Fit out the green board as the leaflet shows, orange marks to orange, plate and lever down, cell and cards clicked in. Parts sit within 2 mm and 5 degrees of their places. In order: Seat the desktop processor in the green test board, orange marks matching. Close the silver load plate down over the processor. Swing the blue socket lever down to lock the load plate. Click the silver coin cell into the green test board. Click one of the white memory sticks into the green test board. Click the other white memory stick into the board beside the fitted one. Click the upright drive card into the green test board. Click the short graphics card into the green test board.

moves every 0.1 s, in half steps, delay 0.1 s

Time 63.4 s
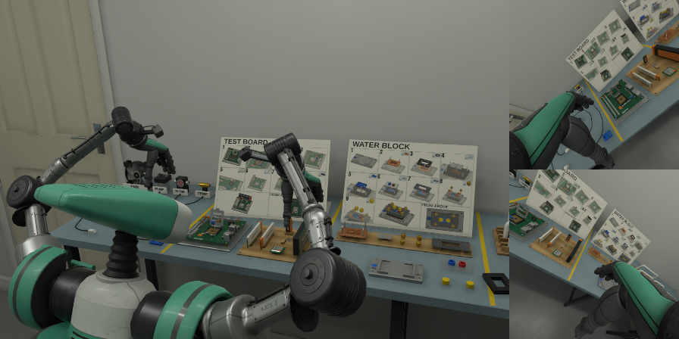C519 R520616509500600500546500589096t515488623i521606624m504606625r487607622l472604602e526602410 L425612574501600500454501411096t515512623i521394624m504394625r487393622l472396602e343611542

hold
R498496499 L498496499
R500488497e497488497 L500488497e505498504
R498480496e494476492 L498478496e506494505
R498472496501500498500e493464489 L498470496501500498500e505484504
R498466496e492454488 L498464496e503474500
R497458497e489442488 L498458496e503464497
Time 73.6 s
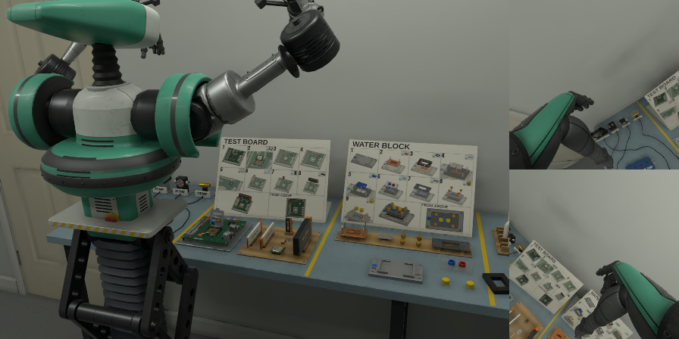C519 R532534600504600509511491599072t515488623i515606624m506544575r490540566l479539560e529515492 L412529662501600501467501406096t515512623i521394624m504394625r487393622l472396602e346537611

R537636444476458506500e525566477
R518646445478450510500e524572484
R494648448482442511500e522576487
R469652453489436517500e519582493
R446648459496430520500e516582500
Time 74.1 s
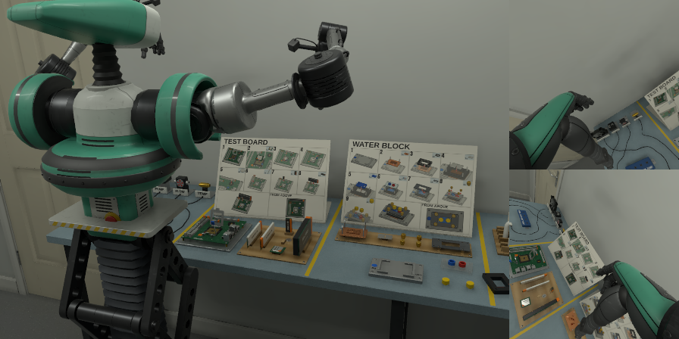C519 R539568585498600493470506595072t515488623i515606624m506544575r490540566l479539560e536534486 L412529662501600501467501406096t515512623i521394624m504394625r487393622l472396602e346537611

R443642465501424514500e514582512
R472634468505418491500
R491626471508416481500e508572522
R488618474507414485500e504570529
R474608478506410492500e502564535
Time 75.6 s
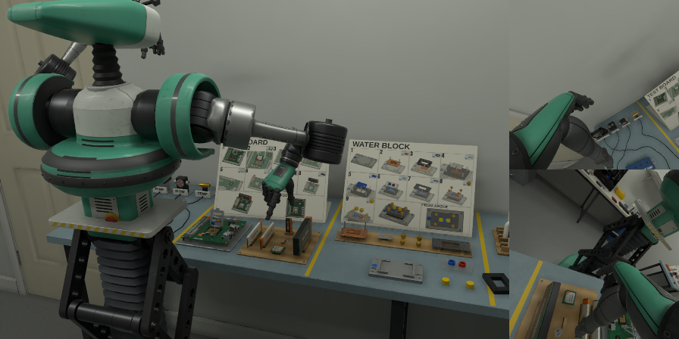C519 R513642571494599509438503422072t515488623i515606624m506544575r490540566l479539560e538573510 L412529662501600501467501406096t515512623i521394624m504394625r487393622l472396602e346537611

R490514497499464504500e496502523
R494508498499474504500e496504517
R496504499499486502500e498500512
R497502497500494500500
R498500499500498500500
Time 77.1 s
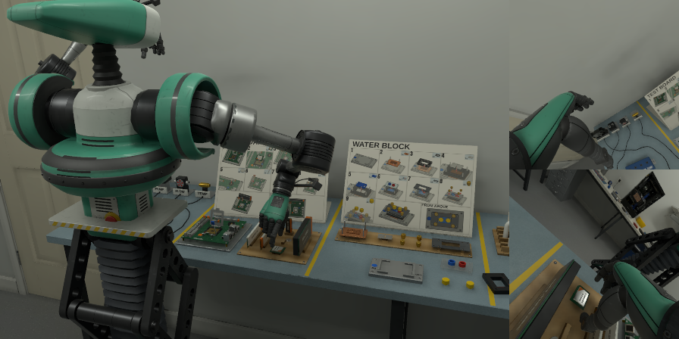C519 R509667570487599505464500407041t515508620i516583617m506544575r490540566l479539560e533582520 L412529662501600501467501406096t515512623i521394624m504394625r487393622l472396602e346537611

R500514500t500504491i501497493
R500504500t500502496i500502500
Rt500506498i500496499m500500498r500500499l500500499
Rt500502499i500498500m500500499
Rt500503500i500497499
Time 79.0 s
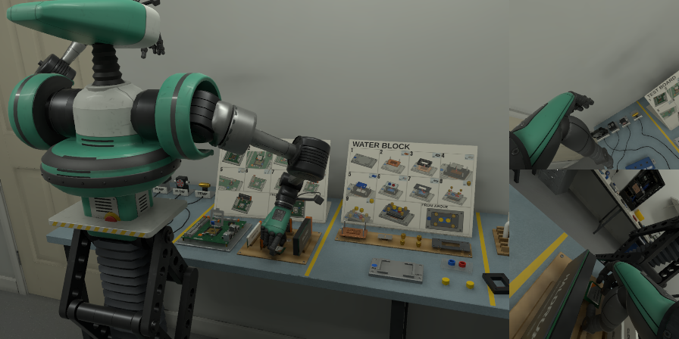C519 R510677571487599506458500409027t516517606i516576607m506544574r490540566l479539559e530587522 L412529662501600501467501406096t515512623i521394624m504394625r487393622l472396602e346537611

Rt501505500i501495500
hold
Ri500495500
Rt500501500i500495500
Rt499499500i500498500r500500499
Rt500502499i501497498m500500497r500500497l500501498
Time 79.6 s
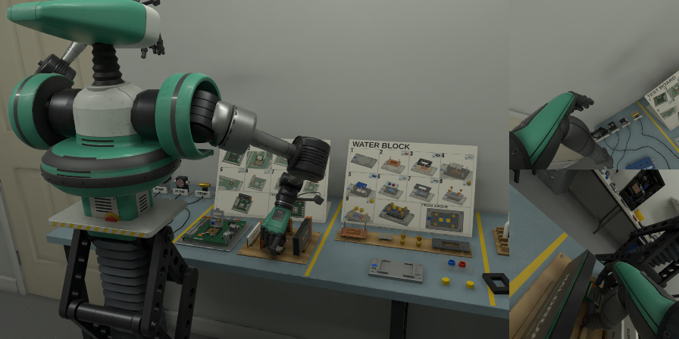C519 R510677571487599506458500409021t517521607i517571608m506544574r490540566l479539559e530587522 L412529662501600501467501406096t515512623i521394624m504394625r487393622l472396602e346537611

Rl501500497
Rt500505499i500495499m500500497r500500497l501500497
Rt500504499m500500497r500500497l501500498
Ri501495499m500500497r500500497l500500498
Rm500500497r500500497l500500498
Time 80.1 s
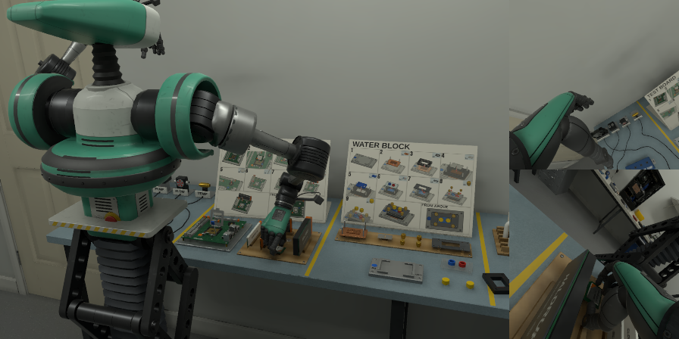C519 R510677571487599506458500409021t517521607i517571608m506544570r490540562l479539556e530586522 L412529662501600501467501406096t515512623i521394624m504394625r487393622l472396602e346537611

R500484500
R499456502m500500497r500501498l500501498
R489430509502510501500e520466486
R472418521503526503500
R453428534502542504500m500501498r499501499l500501499
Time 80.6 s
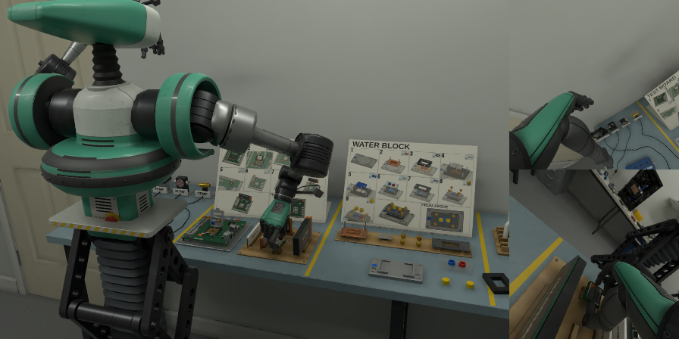C519 R509669571487599507456500410021t517521607i517571608m506544566r491541559l479540553e533583520 L412529662501600501467501406096t515512623i521394624m504394625r487393622l472396602e346537611

R436454545502554504500
R426478550502560504500
R420488551503564505500
R420490551506564505500
R420492548506566505500e500504494
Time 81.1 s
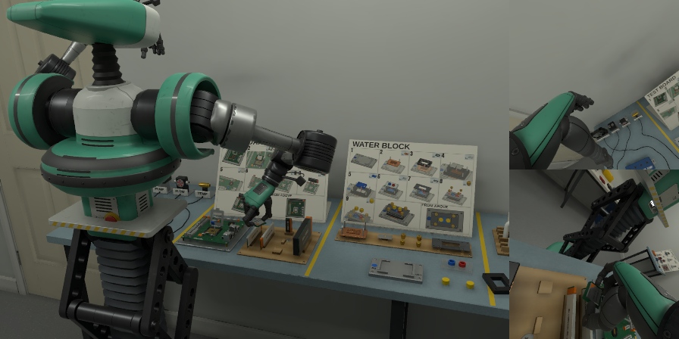C519 R493657583490598514420500440021t517521607i517571608m506545564r490542558l478541552e534582519 L412529662501600501467501406096t515512623i521394624m504394625r487393622l472396602e345537611

R419492546506566502500
R417492545506564502500
R417494545507564501500
R418494544507564501500
R420506539509562502500
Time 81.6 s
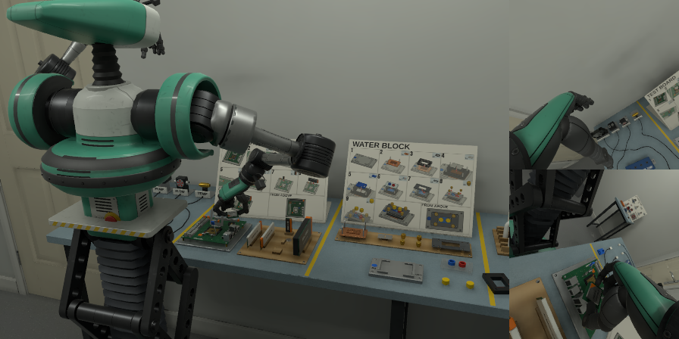C519 R473656596499598522400500494021t517521607i517571608m506545564r490542558l478541552e532584519 L412529662501600501467501406096t515512623i521394624m504394625r487393622l472396602e346537611

R426528534509554502500
R444548526506540502500
R467558514504524501500
R488556505
R497544500
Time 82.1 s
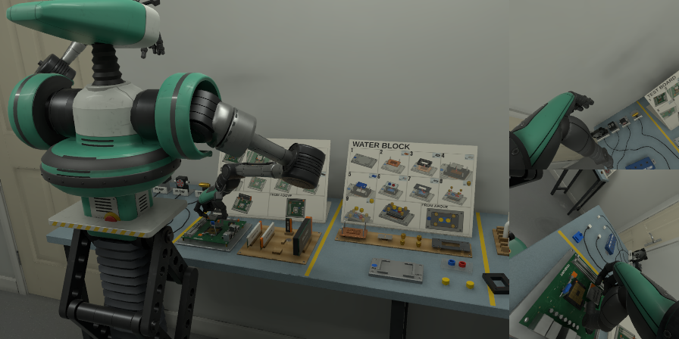C519 R457663604508597524406499535021t517521607i517571608m506545564r490542558l478541552e526592523 L412529662501600501467501406096t515512623i521394624m504394625r487393622l472396602e346537611

R500526500
hold
hold
R501500498
hold
hold
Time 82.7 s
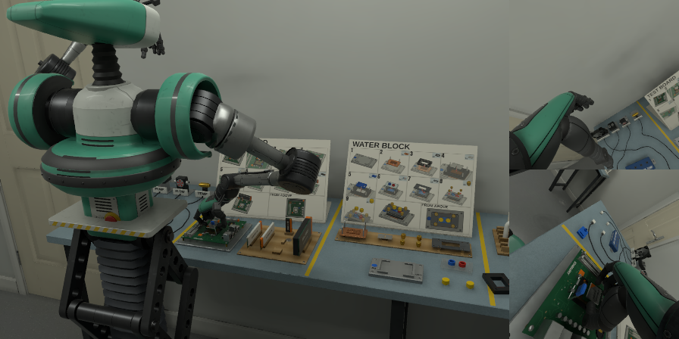C519 R457670604508596525407498536021t517521607i517571608m506545564r490542558l478541552e525595523 L412529662501600501467501406096t515512623i521394624m504394625r487393622l472396602e346537611

hold
R498506499
R500514497501500498500
R500516494
R500512494
R498506493
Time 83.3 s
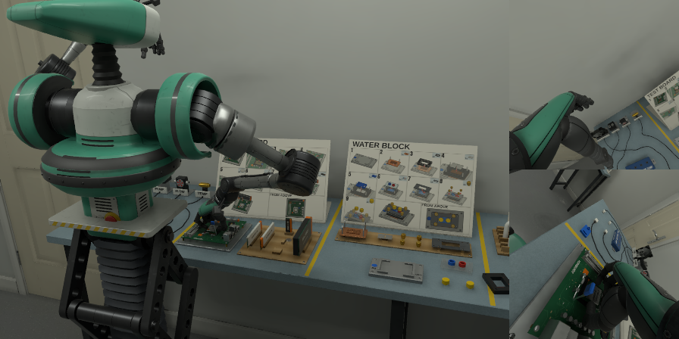C519 R457672603509596525407499536021t517521607i517571608m506545564r490542558l478541552e524596523 L412529662501600501467501406096t515512623i521394624m504394625r487393622l472396602e346537611

hold
R498502496
hold
hold
hold
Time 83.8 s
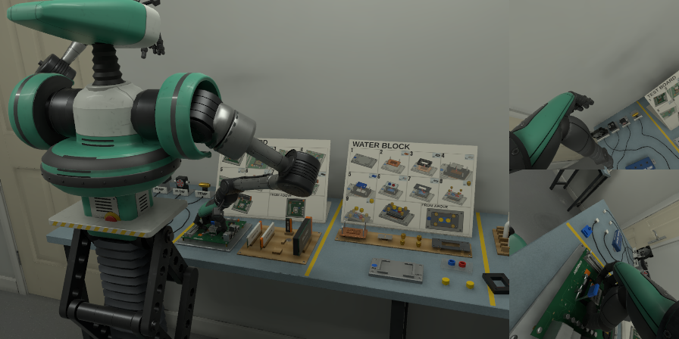C519 R457673603509596526407499536021t516522607i517571608m506545564r490542558l478541552e524596522 L412529662501600501467501406096t515512623i521394624m504394625r487393622l472396602e346537611

R500500500
hold
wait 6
Rt500502499i500496498
R500500497t500501500i500499500
R500500494t500499500i500501500
